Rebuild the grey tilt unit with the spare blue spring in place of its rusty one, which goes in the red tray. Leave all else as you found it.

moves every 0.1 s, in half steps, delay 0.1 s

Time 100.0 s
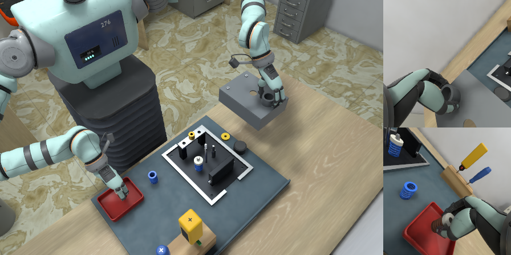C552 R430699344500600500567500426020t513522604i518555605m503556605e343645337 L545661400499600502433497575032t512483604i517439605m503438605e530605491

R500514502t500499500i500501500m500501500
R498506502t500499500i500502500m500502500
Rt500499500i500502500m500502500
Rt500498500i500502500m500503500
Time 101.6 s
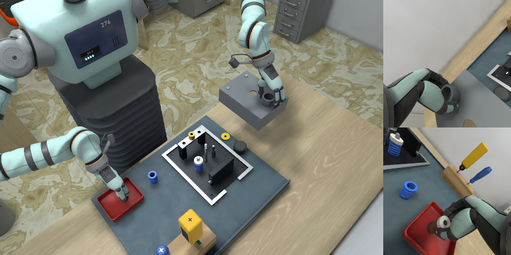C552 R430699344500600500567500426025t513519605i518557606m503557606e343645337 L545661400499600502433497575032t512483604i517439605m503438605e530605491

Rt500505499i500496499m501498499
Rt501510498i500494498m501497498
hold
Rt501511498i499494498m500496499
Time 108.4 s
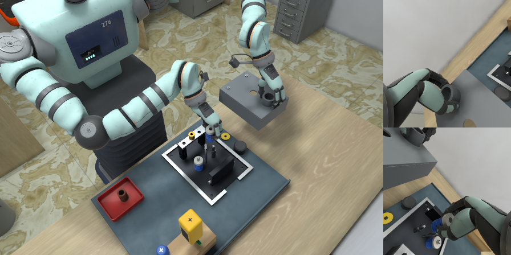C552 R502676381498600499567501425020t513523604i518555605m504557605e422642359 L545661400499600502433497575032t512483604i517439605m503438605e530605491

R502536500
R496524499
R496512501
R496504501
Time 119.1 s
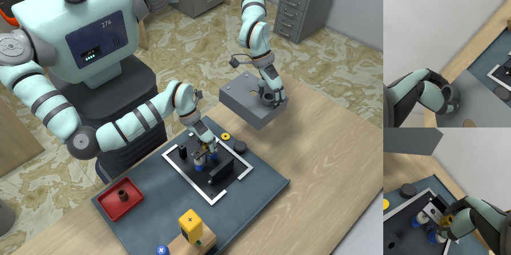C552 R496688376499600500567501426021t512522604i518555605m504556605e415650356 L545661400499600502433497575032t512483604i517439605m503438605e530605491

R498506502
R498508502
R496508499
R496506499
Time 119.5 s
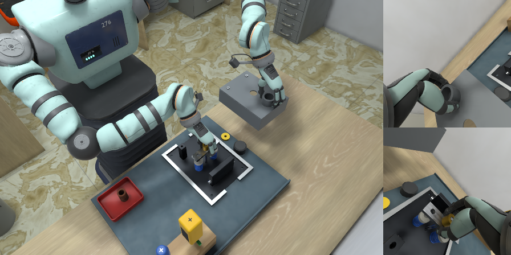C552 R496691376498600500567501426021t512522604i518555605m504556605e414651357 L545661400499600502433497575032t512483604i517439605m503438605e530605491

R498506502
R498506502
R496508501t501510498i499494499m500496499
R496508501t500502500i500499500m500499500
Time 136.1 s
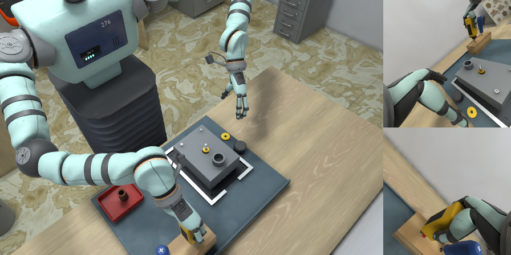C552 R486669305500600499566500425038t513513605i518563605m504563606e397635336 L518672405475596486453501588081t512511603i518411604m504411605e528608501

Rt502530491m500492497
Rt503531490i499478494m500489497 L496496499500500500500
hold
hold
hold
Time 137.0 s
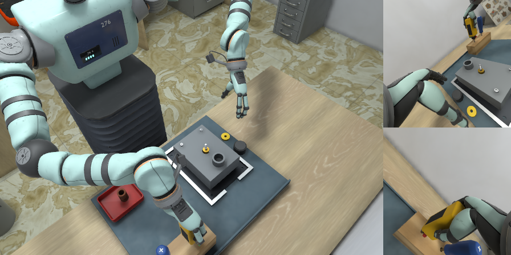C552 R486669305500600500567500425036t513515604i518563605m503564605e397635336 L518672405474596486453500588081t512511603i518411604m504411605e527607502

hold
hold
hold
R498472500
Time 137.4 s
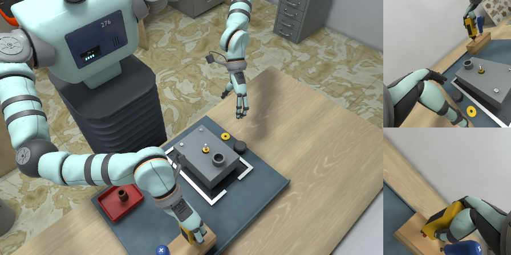C552 R486669305500600500566500425036t513515604i518563605m503564605e397635336 L518672405474596486453500588081t512511603i518411604m504411605e527607502

R498448500
R498430502
R497418503
R496418509
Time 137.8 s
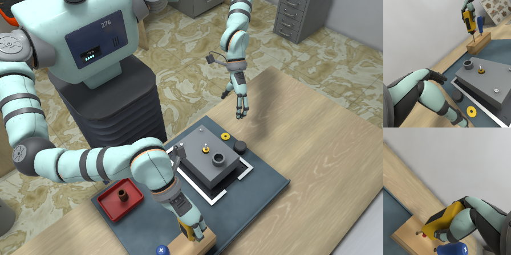C552 R486659305500600500566500425036t513515604i518563605m503564605e398631335 L518672405474596486453500588081t512511603i518411604m504411605e527607502

R492428517502500498500
R480454543508500493500
R470478571511500486500
R465494586514500485500
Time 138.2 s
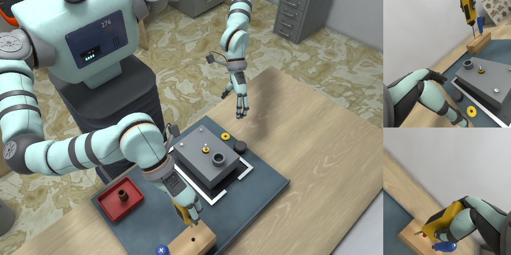C552 R484647312504600503567500425036t513515604i518563605m503564605e397626334 L518672405474596486453500588081t512511603i518411604m504411605e527607502

R463502592516500485500 L494496499500500500500
R465504595516500485500 L482488490499500506500
R465504595516500485500 L466478478499500512500
R465504595516498485500 L452468465499500516500
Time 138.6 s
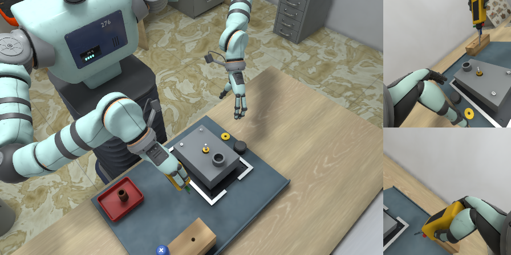C552 R477647333516598513566499425036t513515604i518563605m503564605e387632332 L515671403471595486453499588081t512511603i518411604m504411605e528608501

R465504593516498485500 L440462456498500518500
R465504593516500485500 L435458453498500520500
R464504590516500485500 L433458453497500522500e509498449
R468504583515498487500 L434458455497498524500e507496450
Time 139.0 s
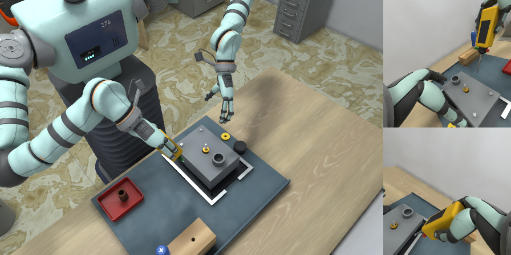C552 R470649354527593523566499425036t513515604i518563605m503564605e380637332 L502663393458589485454493588081t512511603i518411604m504411605e530608492

R474504572513498488500 L438460456497498522500
R480500555510500492500 L445464461496500518500
R483500539508500493500 L452470467497500516500
R491498523 L464476476497500512500
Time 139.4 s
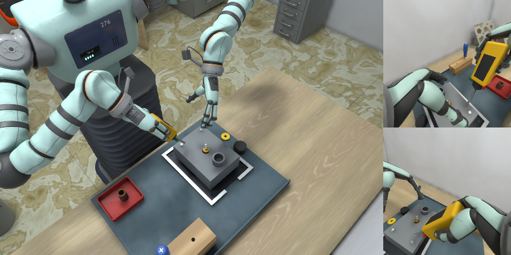C552 R465650368535589530567500425036t513515604i518563605m503564605e378642333 L489655384445582483455488588081t512511603i518411604m504411605e530608482

L477484485498500508500
L485490493499500506500
L491492496
hold
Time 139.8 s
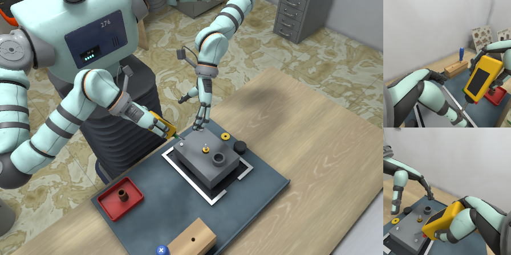C552 R465650369536588532567500426036t513515604i518563605m503564605e378643333 L484652380440578482455486588081t512511603i518411604m504411605e530608477

hold
hold
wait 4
L482514498
L468532495
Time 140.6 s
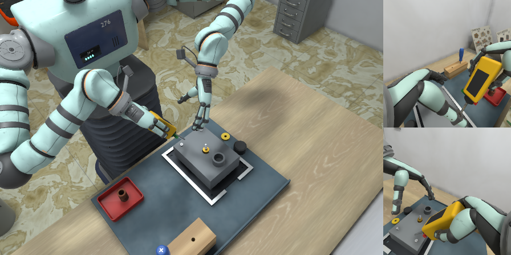C552 R465650369535588532567500426036t513515604i518563605m503564605e378643333 L484652380440578482455486588081t512511603i518411604m504411605e530608476

L462538494500500502500
L462538494
L468530497
L472520504
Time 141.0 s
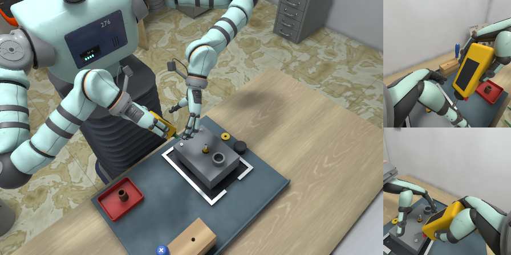C552 R465650369535588532567500426036t513515604i518563605m503564605e378643333 L476661378439577482456485588081t512511603i518411604m504411605e530615471

L477508511
L482500517
L484498517
L484498517
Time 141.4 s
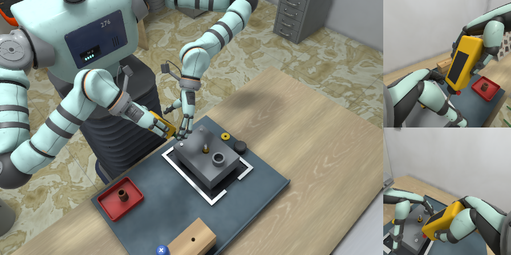C552 R465650369535588532567500426036t512514604i518563605m503563605e378643333 L472663381439577482455486588081t512511603i518409603m504411605e530618470

Rt505532490m501490497
L498496502500500500500i500504501
L513492488i500503501
L529486478
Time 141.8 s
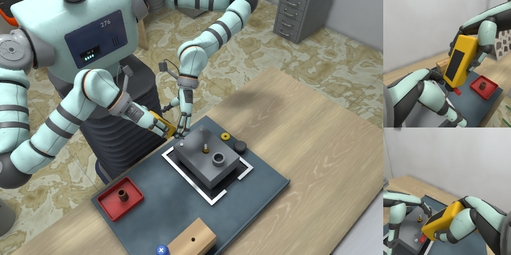C552 R465650369535588532567500426036t513514604i518562605m504563605e378643333 L471663381439577482455486588081t512511603i518411604m504411605e530619471

L537472488i500500501
L540456503i500499500
R497494503 L533456509
L523468507
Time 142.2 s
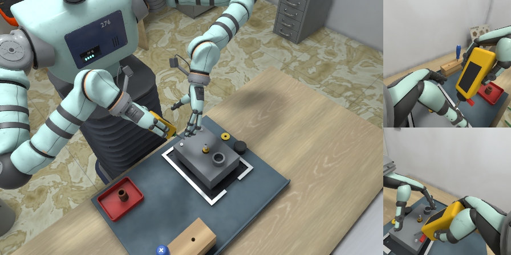C552 R465650369535588532567500426036t513514604i518562605m504563605e378643333 L479657379439577482455486588081t512511603i518411604m504411605e530613473

L511482505
hold
hold
hold
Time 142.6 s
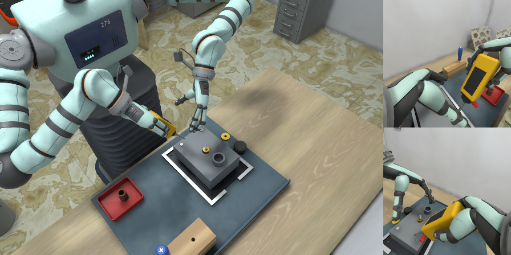C552 R465650369535588532567500426036t513514604i518562605m504563605e378643333 L482654380439577482455486588081t512511603i518411604m504411605e530610476

L514506513501500494500
L533514528501500488500
L549522539501500484500
R499494504 L558528545502500480500
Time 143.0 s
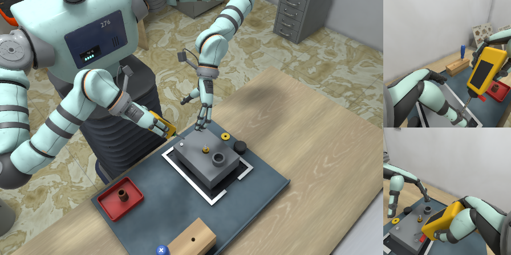C552 R465650369535588532567500426036t513514604i518562605m504563605e378643333 L487656384444581482455488588081t512511603i518411604m504411605e531609479

R506494510494500507500e526494502 L563532549503500478500
R515492518489500514500e551476501 L565532551503502478500
R523490526484500519500e571452501 L565532549503502478500
R528488531479500522500 L563530549503500478500
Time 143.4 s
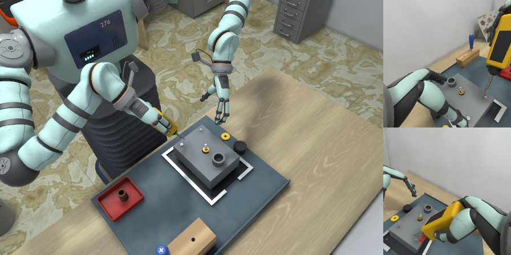C552 R467650372529592526567500426036t513514604i518562605m504563605e384640334 L502664394458589484454494589081t512511603i518411604m504411605e530608491

R528488533476500524500 L556528543502500480500
R528486531476500525500 L545522536502500482500
R525486528479500522500 L533516528503500486500
R519488525482500519500 L522510519502500490500
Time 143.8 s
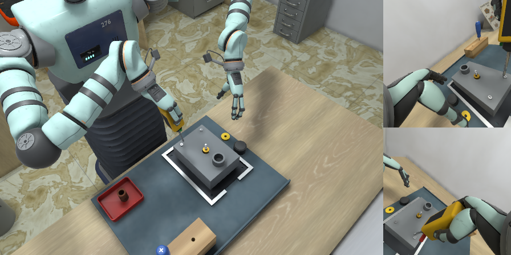C552 R474649378511599509567500426036t514514604i518562605m504563605e403625336 L515671403471594485453499589081t512511603i518411604m504411605e528608500

R513490517487500514500 L510504510
R506492511492500508500 L501498504500500498500
R503494507495500505500
hold
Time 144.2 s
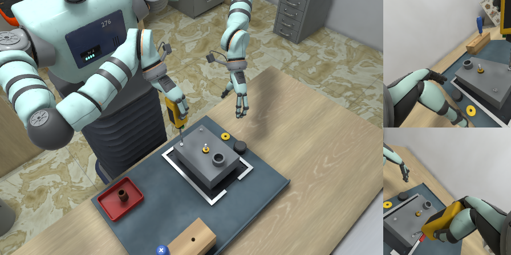C552 R477648381501600500567499426036t514514604i518562605m504563605e412614341 L518672405474595486454500589081t512511603i518411604m504411605e527607502

hold
L496498499
hold
hold
hold
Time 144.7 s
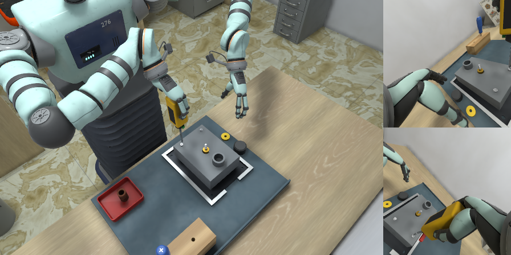C552 R477648381500600499567499426036t514514604i518562605m504563605e413613342 L518672405474595486454500589081t512511603i518411604m504411605e527608502

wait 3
R496500499
R493504496e496520499
R493504496e497518497
Le501494494
hold
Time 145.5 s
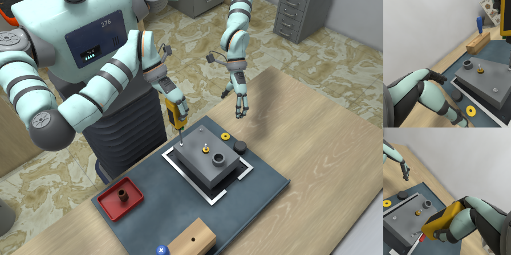C552 R476649381500600499567499426036t514514604i518562605m504563605e413616341 L518672405474595486454500589081t512511603i518411604m504411605e527608502

hold
hold
R496496501
hold
hold
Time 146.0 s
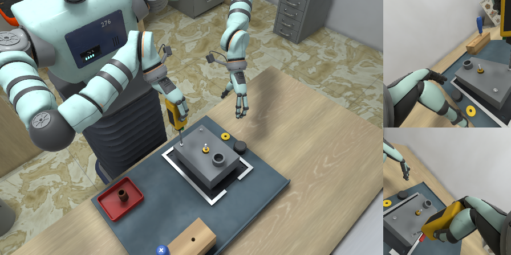C552 R476650381500600499567499426036t514514604i518562605m504563605e413616341 L518672405474595486454500589081t512511603i518411604m504411605e527606502

hold
R496496501
R498502502
R498504500
R496504499
R496506499
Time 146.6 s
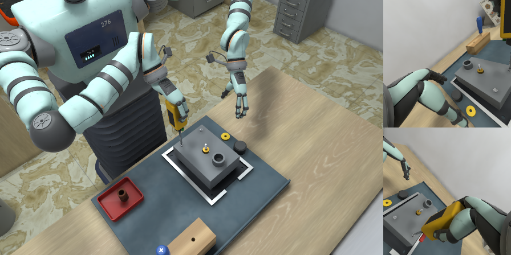C552 R476650381500600499567499426036t514514604i518562605m504563605e413617341 L518672405474595486454500589081t512511603i518411604m504411605e527606502

Rt502532490
hold
hold
hold
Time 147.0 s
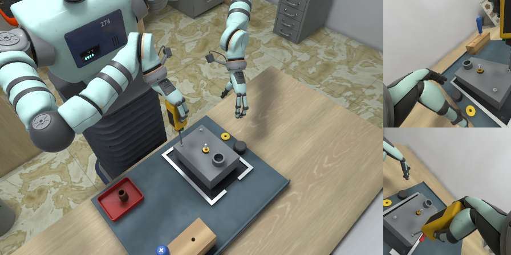C552 R476651381501600499567499426036t513514604i518562605m504563605e412617341 L518672405474595486454500589081t512511603i518411604m504411605e527607501

R496506501 L498496500
hold
hold
hold
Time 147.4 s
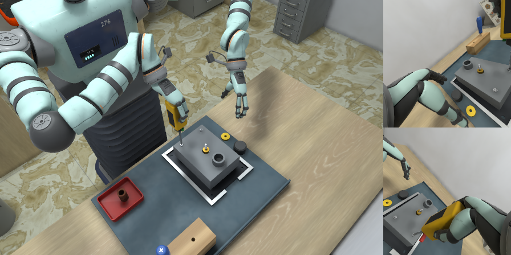C552 R476651381501600500567499426036t513514604i518562605m504563605e412617341 L518672405474595486454500589081t512511603i518411604m504411605e527607501

hold
hold
hold
hold
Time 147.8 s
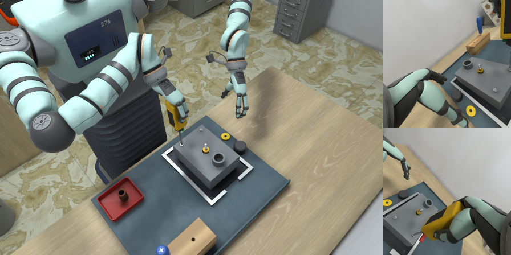C552 R476651381501600500567499426036t513514604i518562605m504563605e412617341 L518672405474595486454500589081t512511603i518411604m504411605e527607501

hold
R498504500
hold
hold
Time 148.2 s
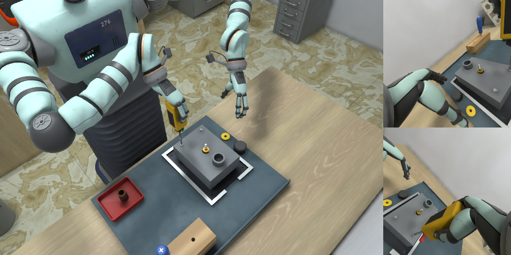C552 R476651381501600500567499426036t513514604i518562605m504563605e412617341 L518672405474595486454500589081t512511603i518411604m504411605e527607502

R496506501
hold
R496504499
hold
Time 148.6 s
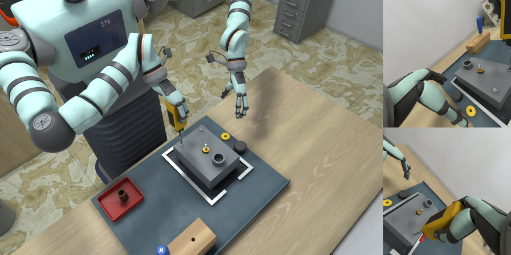C552 R476651381501600500567499426036t513514604i518562605m504563605e412618341 L518672405474595486454500589081t512511603i518411604m504411605e527606502

hold
R498506500
hold
hold
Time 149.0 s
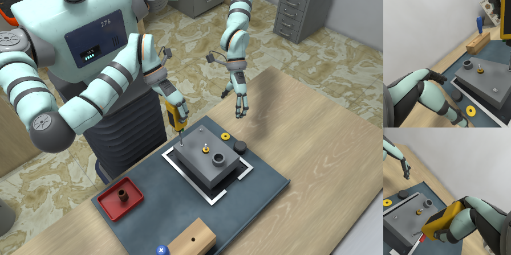C552 R476651381501600500567499426036t513514604i518562605m504563605e412618341 L518672405474595486454500589081t512511603i518411604m504411605e527607502

hold
hold
R496506501
hold
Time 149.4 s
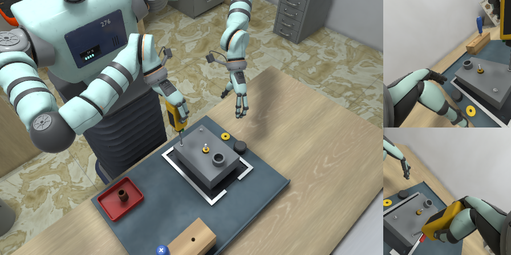C552 R476651381501600500567499426036t513514604i518562605m504563605e412618341 L518672405474595486454500589081t512511603i518411604m504411605e527607501

hold
hold
hold
Rt504532490i499478493
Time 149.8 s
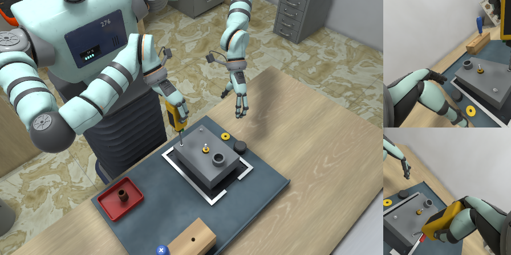C552 R476652381501600500567499426036t513514604i518562605m504563605e412618341 L518672405474595486454500589081t512511603i518411604m504411605e527607501

hold
hold
hold
R496504499
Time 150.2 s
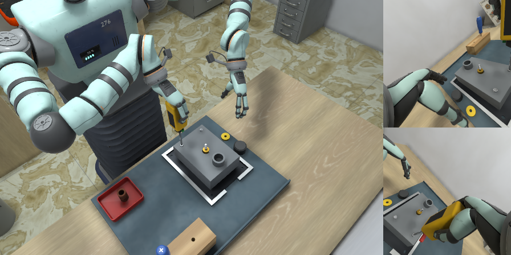C552 R476652381501600500567499426036t513514604i518562605m504563605e412618341 L518672405474595486454500589081t512511603i518411604m504411605e527607502

hold
hold
hold
R498504500
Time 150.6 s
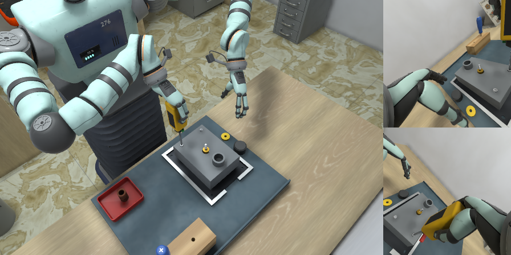C552 R476652381501600500567499426036t513514604i518562605m504563605e412618341 L518672405474595486454500589081t512511603i518411604m504411605e527606502

hold
Rt510531490m499488497
R497506497
Rt514531490
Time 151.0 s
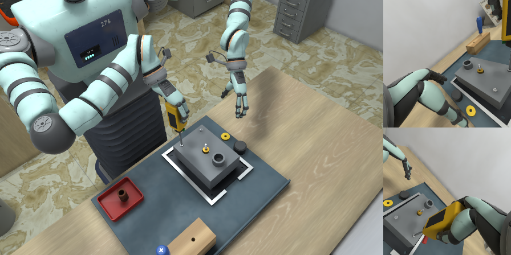C552 R476652381502600500568499427036t507515604i519562605m506565605e412619341 L518672405474595486454500589081t512511603i518411604m504411605e527607502

hold
hold
R497504497499492504500t514531490m498486496
R496500499499480504500
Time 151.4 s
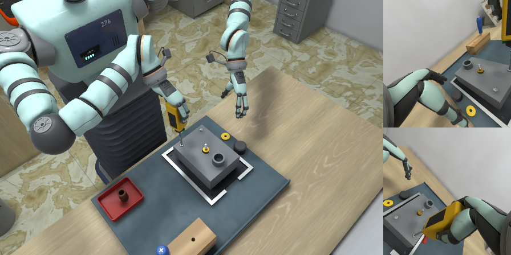C552 R476652381502600500568499427036t508515604i519562605m505565605e412619341 L518672405474595486454500589081t512511603i518411604m504411605e527607501

R496498499498474502500
R496498499498474500500
R496498501500474500500t511532489m500489497
R496498501500474500500e484542501
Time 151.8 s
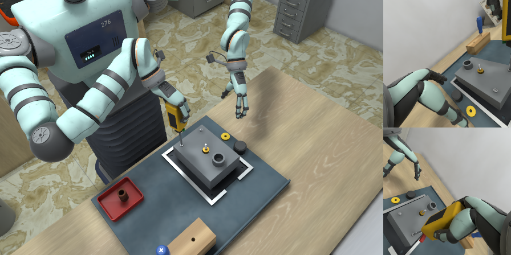C552 R476652380501600499581499442036t514514604i518562605m503563605e409626340 L518672405474595486454500589081t512511603i518411604m504411605e527606502

R498498502500474500500t506532489m500491497
R498498502500476500500
R498498500500484498500t500532490
hold
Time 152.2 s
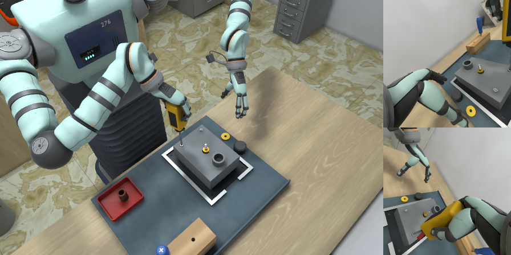C552 R476652381500600499591499459035t521514604i517562605m503561605e405633340 L518672405474595486454500589081t512511603i518411604m504411605e527606502

Rt498531490m501493498
hold
Rt497531490
R496496501500500500500
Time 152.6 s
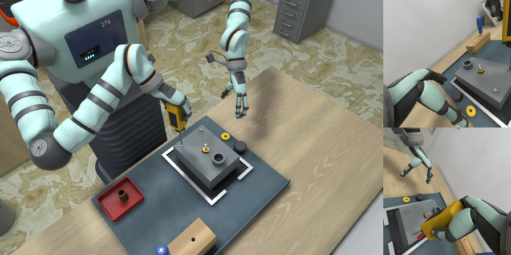C552 R476652381501600499592499462035t520514604i517562605m503561605e405634340 L518672405474595486454500589081t512511603i518411604m504411605e527606502

R496494501500498500500
Rt497531490
R496492499500498500500
R496488499
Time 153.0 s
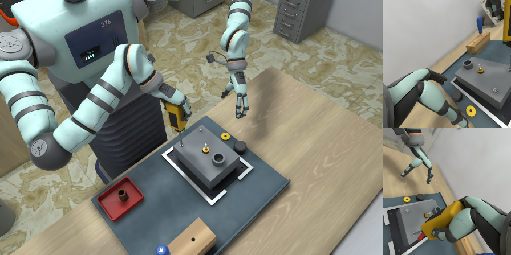C552 R476652381501600500593499463035t518514604i517563605m504562605e404634340 L518672405474595486454500589081t512511603i518411604m504411605e527606502

R498486502
hold
hold
Rt499531490m501491497
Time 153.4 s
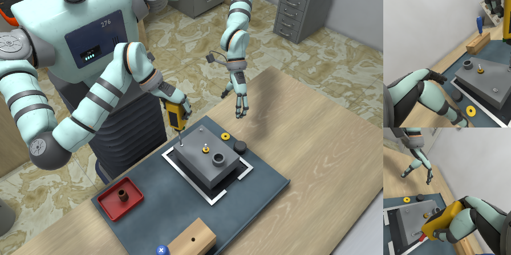C552 R476650381500600500593499463036t515514604i517563605m504563605e405633340 L518672405474595486454500589081t512511603i518411604m504411605e527606502

hold
hold
R498492502500508500500
R499490504500518500500
